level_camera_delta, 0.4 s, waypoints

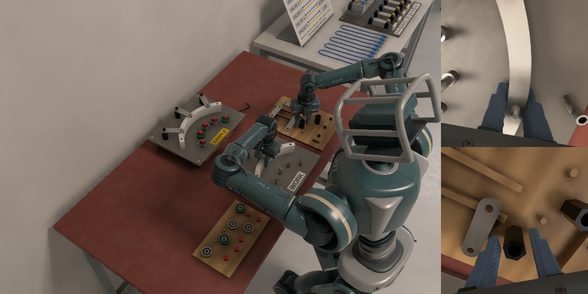R 309 1211 1245, 0 100 0, 99 0 10, 36. L 130 1218 1035, 0 100 0, -82 0 57, 19. Base. Camera 1239, -2 74 68, 100 3 0

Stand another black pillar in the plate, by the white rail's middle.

R500500500500500500464 L500500500500500500481 B500500500
